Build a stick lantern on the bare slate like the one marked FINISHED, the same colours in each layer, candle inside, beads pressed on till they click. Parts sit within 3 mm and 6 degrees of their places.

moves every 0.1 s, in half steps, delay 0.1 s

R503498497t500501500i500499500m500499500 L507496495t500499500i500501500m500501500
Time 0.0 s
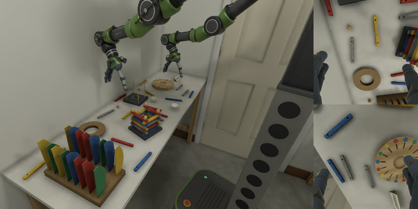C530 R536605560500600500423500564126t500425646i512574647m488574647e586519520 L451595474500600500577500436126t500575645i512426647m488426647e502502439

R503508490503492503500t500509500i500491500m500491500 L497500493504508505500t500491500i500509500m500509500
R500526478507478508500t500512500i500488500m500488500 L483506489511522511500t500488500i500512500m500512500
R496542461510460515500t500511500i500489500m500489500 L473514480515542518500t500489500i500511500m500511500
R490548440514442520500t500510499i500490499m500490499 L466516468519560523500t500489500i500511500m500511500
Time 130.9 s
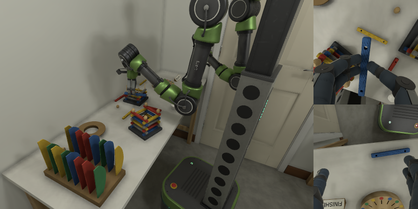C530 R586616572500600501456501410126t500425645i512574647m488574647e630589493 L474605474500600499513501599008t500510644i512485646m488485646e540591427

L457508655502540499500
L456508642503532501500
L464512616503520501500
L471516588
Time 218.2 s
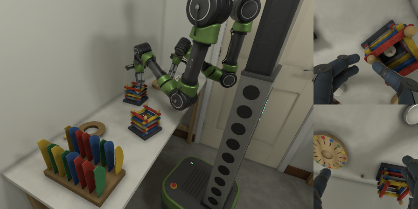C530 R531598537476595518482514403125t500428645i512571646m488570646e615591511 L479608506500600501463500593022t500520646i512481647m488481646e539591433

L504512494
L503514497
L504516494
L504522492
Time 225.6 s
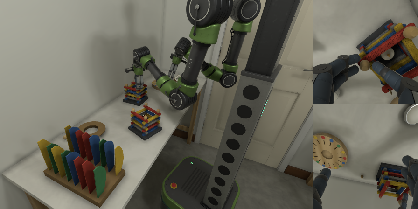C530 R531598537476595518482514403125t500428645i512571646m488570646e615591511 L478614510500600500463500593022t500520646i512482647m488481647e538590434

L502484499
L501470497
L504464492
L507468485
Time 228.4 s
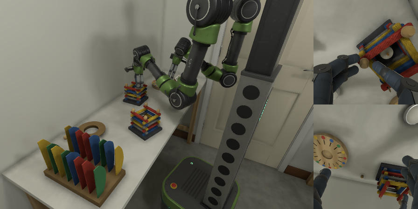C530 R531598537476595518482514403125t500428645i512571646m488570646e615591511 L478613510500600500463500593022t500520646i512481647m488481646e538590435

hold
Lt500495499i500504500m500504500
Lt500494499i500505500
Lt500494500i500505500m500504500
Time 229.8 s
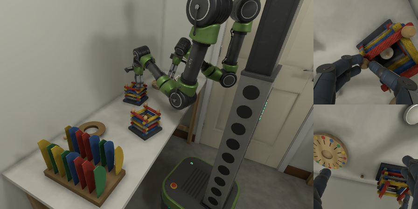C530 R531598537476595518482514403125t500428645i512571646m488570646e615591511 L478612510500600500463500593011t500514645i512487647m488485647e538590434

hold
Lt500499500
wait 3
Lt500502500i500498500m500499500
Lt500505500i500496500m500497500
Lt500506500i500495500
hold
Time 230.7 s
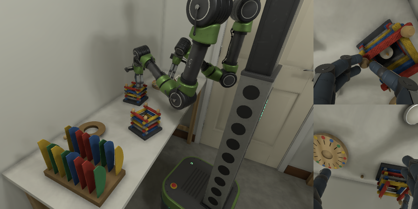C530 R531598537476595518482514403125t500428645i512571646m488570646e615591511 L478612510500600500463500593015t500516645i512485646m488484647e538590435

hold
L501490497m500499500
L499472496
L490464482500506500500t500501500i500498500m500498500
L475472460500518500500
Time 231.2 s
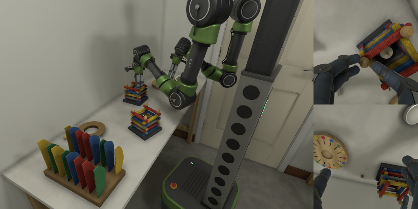C530 R531598537476595518482514403125t500428645i512571646m488570646e615591511 L478611510500600501463500593020t500519645i512482646m488482647e537590435

L459490430499538503500
L444510405499562503500t500501500
L438524390499582504500
L440532388499596504500
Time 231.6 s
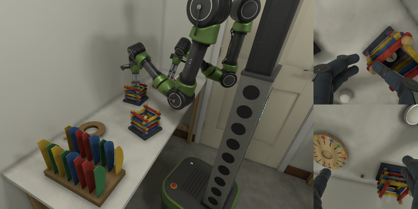C530 R531598537476595518482514403125t500428645i512571646m488570646e615591511 L472608501500600500479500598023t500520645i512480646m488481647e535590434

L447536389502600506500
L452538394503602509500
L456540397505596521500
L457540396508588542500
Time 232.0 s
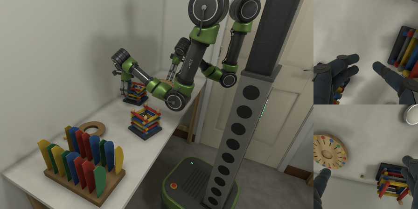C530 R531598536476595518482514403125t500428645i512571646m488570646e615591511 L463614483497600501531500595023t500521645i512480647m488481647e532590431

L461540399507580557500
L463536407500576566500
L463530418488578568500
L463524430474578564500
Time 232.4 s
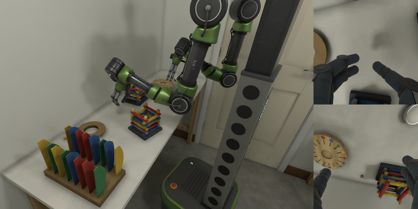C530 R531598536476595518482514403125t500428645i512571646m488570646e615591511 L455621467474596511569511572023t500521645i512480647m488481647e537591426

L464520439463580557500
L466516446454582550500
L466514451449584541500
L466512452445586532500
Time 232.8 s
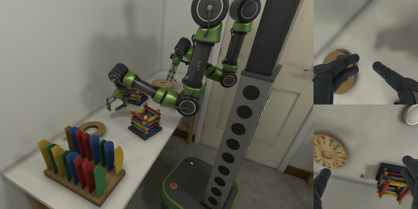C530 R531598536476595518482514403125t500428645i512571646m488570646e615591511 L448624457449585513583545533023t500521645i512480647m488481647e543591424

L465510455442586522500
L461508456439586513500
L457506456438586505500
L453504455439584494500
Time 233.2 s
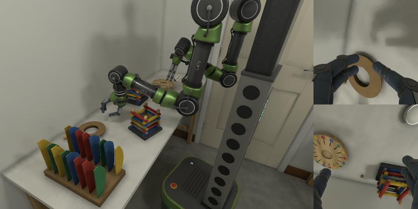C530 R531598536476595518482514403125t500428645i512571646m488570646e615591511 L442626449443581514578559478023t500521645i512480647m488481647e542591425

L447504451441584482500
L439504447443582471500
L428504440447578457500
L416504434455572444500
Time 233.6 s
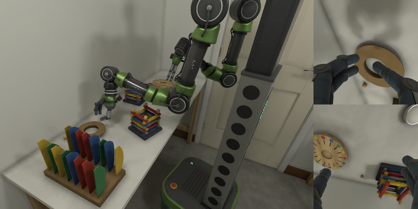C530 R531598536476595518482514403125t500428645i512571646m488570646e615591511 L434628442454588512558540429023t500521645i512480647m488481647e531590428

L405502427462572445500
L398502421469580460500
L394504416478586478500
L391508413483588493500
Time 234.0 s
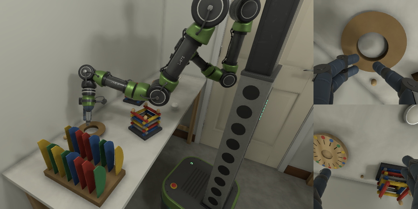C530 R530598537476595518482514403125t500428645i512571646m488570646e615591511 L417629429485599503524506403023t500521645i512480646m488481647e505581430

L400512420488574502500
L417520438493550505500
L443522458
L469516479
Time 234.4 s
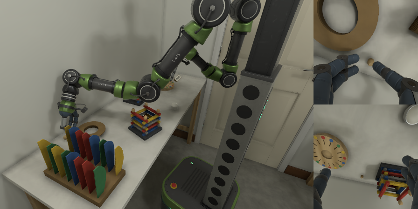C530 R531598536476595518482514403125t500428645i512571646m488570646e616591511 L403631418488599502489500401023t500521645i512480646m488481647e498577427

hold
L497500499
hold
hold
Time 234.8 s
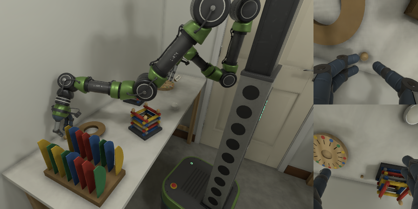C530 R531598536476595518482514403125t500428645i512571646m488570646e615591511 L399633415487599502484500401023t500521645i512480646m488481647e495575426

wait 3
L503496501
hold
hold
L501506502500502500500
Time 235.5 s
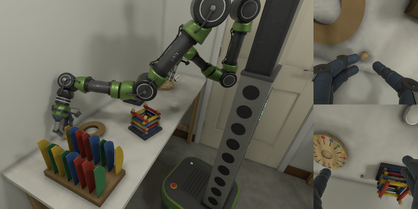C530 R531598536476595518482514403125t500428645i512571646m488570646e615591511 L399633415487599502484500401023t500521645i512480647m488481647e495575426

L501516502
L501526502
L503532501
L503532501
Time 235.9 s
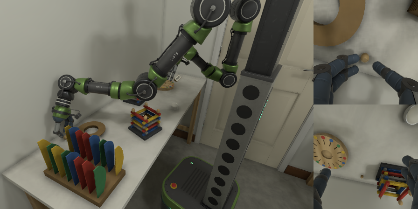C530 R531598536476595518482514403125t500428645i512571646m488570646e615591511 L399636416487599502483500401023t500521645i512480647m488481647e495575426

L503530501t500496500i500504500m500504500
Li500505500m500505500
L503510501t500496500m500505500
Lt500496500i500505500m500505500
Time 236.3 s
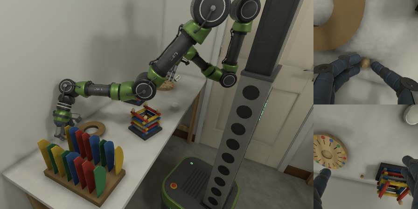C530 R531598536476595518482514403125t500428645i512571646m488570646e615591511 L399641416487599502483500401017t500518645i512484647m488484647e495575427

Lt500496500i500505500m500505500
Lt500496500i500505500m500505500
Lt500501500i500505500m500501500
Lt500498499i500501499m500502499
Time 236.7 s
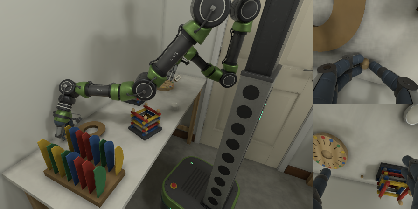C530 R531598536476595518482514403125t500428645i512571646m488570646e615591511 L399641416487599502483500401010t500515646i512488647m488488647e495575427

L502494499t500497499i500501499m500503499
L504474501t500495499
L509450507t500496499
L524430532500504500500i500502499m500503499
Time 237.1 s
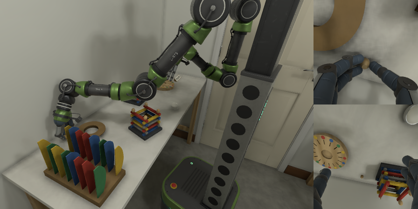C530 R531598536476595518482514403125t500428645i512571646m488570646e615591511 L399640416487599502483500401009t500514645i512488647m488488647e495575427

L542422560500506500500
L563428590500512500500
L579436612499516498500
L589446628499520498500
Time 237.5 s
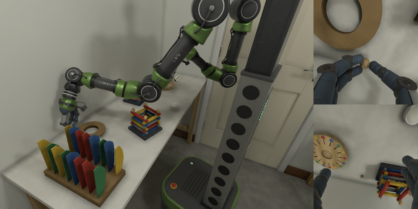C530 R531598536476595518482514403125t500428645i512571646m488570646e615591511 L405628425487599502479500402009t500514645i512488646m488488647e500578429

L592452635499524498500
L590456638499526498500
L587458641499528498500
L584458642501530497500
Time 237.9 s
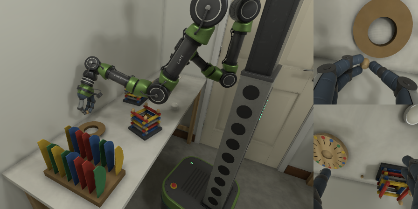C530 R531598536476595518482514403125t500428645i512571646m488570646e615591511 L419621447488599503467499406009t500514645i512488646m488488647e511583434

L582458645501532497500
L578456644502532499500
L575456648502534499500
L573456648502534499500
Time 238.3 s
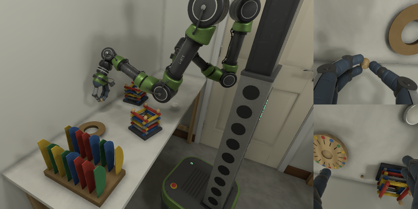C530 R531598536476595518482514403125t500428645i512571646m488570646e615591511 L431614470489599505451499413009t500514645i512488646m488488647e517585440

L569456650502532499500
L569460650502532499500
L567464650502532499500
L570470651500530500500
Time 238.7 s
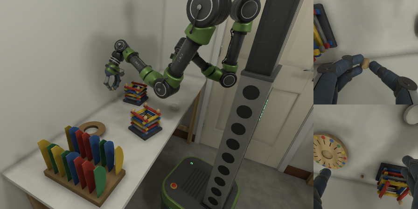C530 R531598537476595518482514403125t500428645i512571646m488570646e615591511 L442608494490599507437499423009t500514645i512488646m488488647e519583448

L572476653500528500500
L574484652502526499500
L574492652502524499500
L573500642503522501500
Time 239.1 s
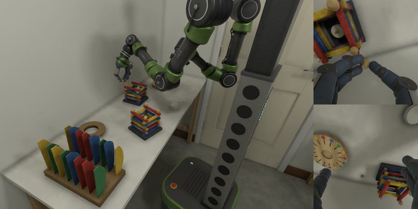C530 R531598537476595518482514403125t500428645i512571646m488570646e615591511 L453604518492599508425499433009t500514645i512488646m488488647e520580459

L569508631503518501500
L558516605
L545522580
L527518548
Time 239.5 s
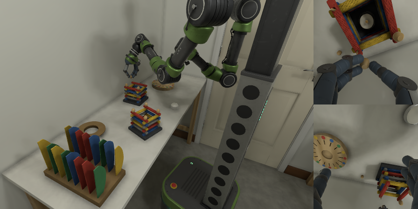C530 R531598537476595518482514403125t500428645i512571646m488570646e615591511 L463606538492599510420499440009t500514645i512488646m488488647e522575469

hold
hold
hold
hold
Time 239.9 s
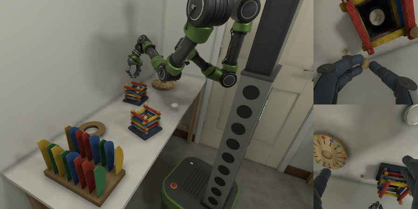C530 R531598537476595518482514403125t500428645i512571646m488570646e615591511 L466608543492599510419500441009t500514645i512488646m488488647e523573473

hold
hold
hold
L501498496
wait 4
L503500490
L504502482
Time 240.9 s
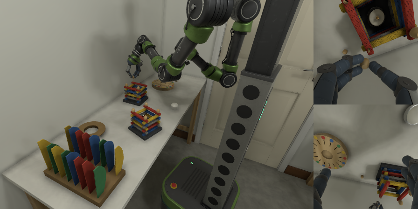C530 R531598537476595518482514403125t500428645i512571646m488570646e615591511 L466608542492599510419500441009t500514645i512488646m488488647e523574472

L507504477i500501500m500504498
L505504477
L505508483
L503508490
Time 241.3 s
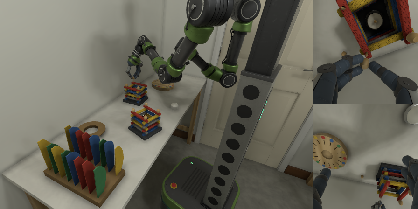C530 R531598537476595518482514403125t500428645i512571646m488570646e615591511 L466609539492599510419500441009t500514645i512488647m488488647e524576470

L502512495
L501514497
L501516497
L501516497
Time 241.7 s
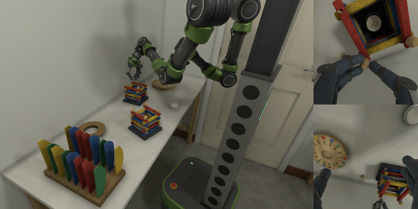C530 R531598537476595518482514403125t500428645i512571646m488570646e615591511 L466611539492599510419500441009t500514645i512488647m488488647e524576469

L501512497
hold
hold
hold
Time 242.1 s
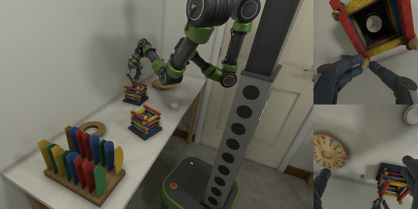C530 R531598537476595518482514403125t500428645i512571646m488570646e615591511 L466613538492599510419500441009t500514645i512488647m488488647e524577468

Lt500498499m500502499
Lt500499500i500501500m500501500
Lt500501500i500499500m500499500
Lt500502500i500497500m500498500
Lt500504500i500496500m500497500
Lt500505500i500495500m500495500
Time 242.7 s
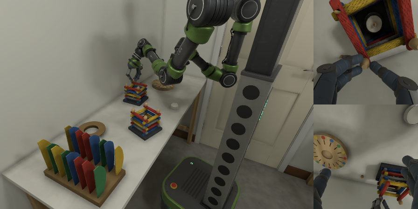C530 R531598537476595518482514403125t500428645i512571646m488570646e615591511 L466613538492599510419500441012t500515646i512487647m488487647e524577468

Li500495500m500495500
Lt500502500i500497500
hold
hold
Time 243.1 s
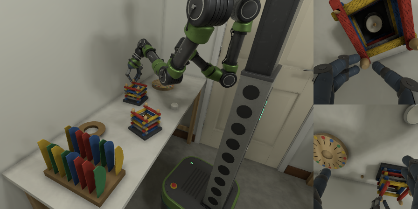C530 R531598537476595518482514403125t500428645i512571646m488570646e615591511 L466613538492599510419500441022t500520646i512481647m488481647e524577468

L502496499499500498500
L500486500494500496500
L501476502488500491500
L506470504483500489500
L512470509483500487500
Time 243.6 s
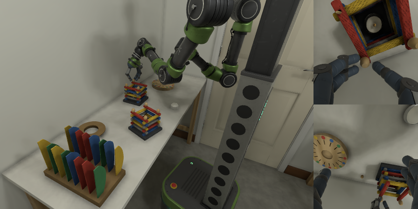C530 R531598537476595518482514403125t500428645i512571646m488570646e615591511 L466612539494600508419500441022t500520646i512481647m488481647e523575470

L522480514
L527488518
L524498515
L515504507
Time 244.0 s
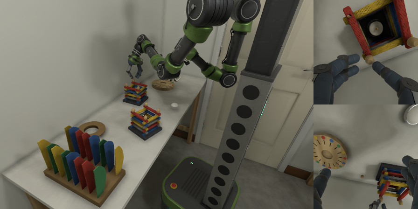C530 R531598537476595518482514403125t500428645i512571646m488570646e615591511 L469608541499600500419500441022t500520646i512481647m488481647e522571475

L507510502
L504514501
L504516501
L506520500
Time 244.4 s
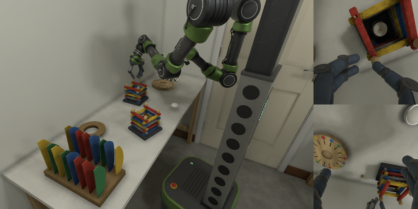C530 R531598537476595518482514403125t500428645i512571646m488570646e615591511 L471609542500600500419500441022t500520645i512481647m488481647e522571476

L507524502
L507528502
hold
hold
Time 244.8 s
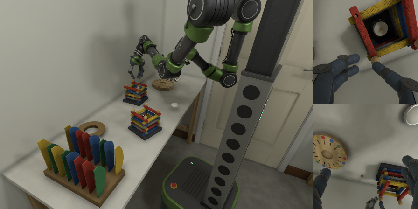C530 R531598536476595518482514403125t500428645i512571646m488570646e615591511 L471610542498600500420499440022t500520645i512481647m488481647e522571476

L504516499t500500502
L501506496
L499496496
L495488493
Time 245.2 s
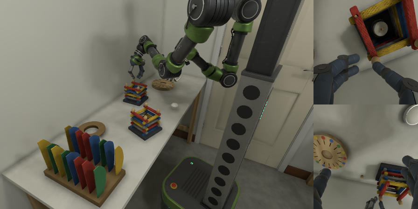C530 R531598536476595518482514403125t500428645i512571646m488570646e615591511 L471610542498600500420498441022t500520645i512481647m488481647e523571477

L481488483
L469492473
L472506474
L481522481t500500499
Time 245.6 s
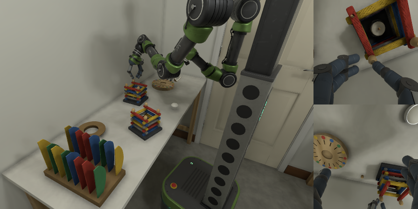C530 R531598537476595518482514403125t500428645i512571646m488570646e615592511 L469608541500600500419500441022t500520646i512481647m488481647e521571476

L493530492
L499530496
hold
L501510497
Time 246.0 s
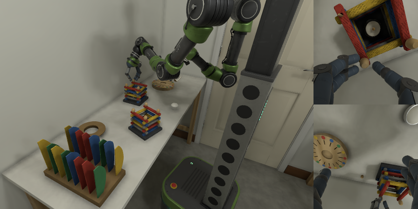C530 R531598537476595518482514403125t500428645i512571646m488570646e615591511 L466612538500600500419500441022t500520645i512481647m488481647e521572474

hold
Lt500496500i500505500m500504500
Lt500495500i500506500m500505500
Lt500495500i500506500m500505500
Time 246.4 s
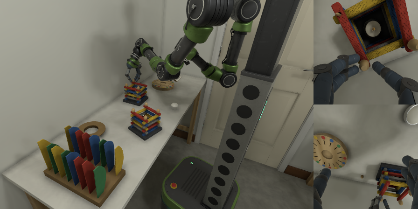C530 R531598537476595518482514403125t500428645i512571646m488570646e615591511 L466614538500600500419500441021t500520645i512482647m488482647e521572473

Lt500495500i500506500m500505500
Lt500495500i500506500m500501500
Lt500500501i500506500
Lt500499499i500502499m500503499
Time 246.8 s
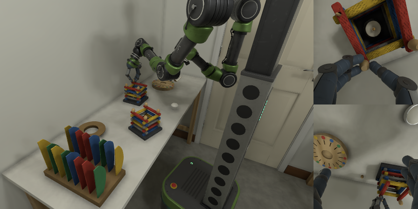C530 R531598537476595518482514403125t500428645i512571646m488570646e615591511 L466614538500600500419500441010t500514646i512489647m488486647e521572473

Li500500499
Lm500503499
L499496498
L499492498
L500490500
L502488499i500501499
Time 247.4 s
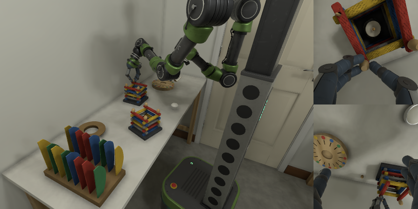C530 R531598537476595518482514403125t500428645i512571646m488570646e615591511 L466614538500600500419500441010t500514645i512489647m488486647e521572473

Lt500499500i500502499
hold
hold
hold
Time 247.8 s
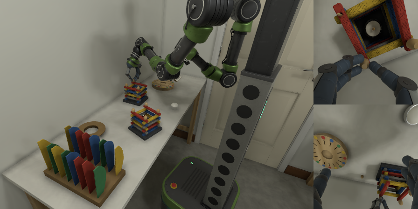C530 R531598537476595518482514403125t500428645i512571646m488570646e615591511 L466612538500600500419500441010t500514645i512489647m488486647e521572474

R525490491499492496500t500497500i500503500m500504500 L499498498i500501500m500501500
R551480482499484492500 Li500501500
R583476475499478490500t500497500 Lt500501500i500499500m500499500
R600482471499478490500 Lt500503500i500498500m500498500
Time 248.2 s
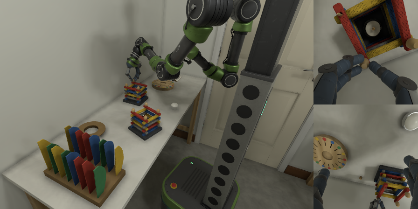C530 R535597535477596517487514402126t500426645i512574646m488574646e618591511 L466612538500600500419500441009t500514645i512489647m488486647e521572474

R593500476497484492500 Lt500504500i500496500m500496500
R572518481 Lt500504500i500496500m500496500
R542520487 Li500495500
R521514493
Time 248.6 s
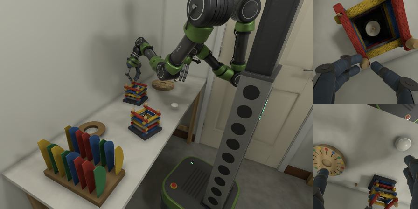C530 R549597532480597514496513401126t500424645i512574646m488575646e632590512 L466612538500600500419500441017t500518645i512485647m488482647e521572474

hold
L501496497
L501480497m500501500
L503464501
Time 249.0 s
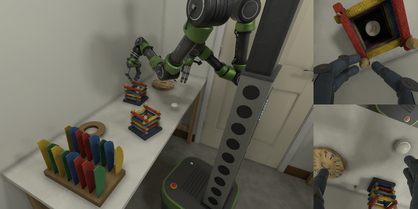C530 R550598531480597514496513401126t500424645i512574646m488575646e635589513 L466612538500600500419500441020t500519645i512482647m488481647e521572474

L508460518500504500500
L517472536500510500500t500503500i500497500m500497500
L525502559498524501500
L531534576500540500500
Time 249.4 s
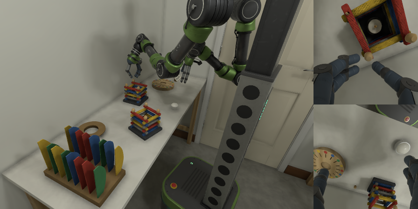C530 R550598531480597514496513401126t500424645i512574646m488575646e636589513 L468607542500600500418500443022t500520645i512481647m488481647e520570476

L530566587500558500500
L527590588500568500500
L518600583502566499500
L512600572502556499500
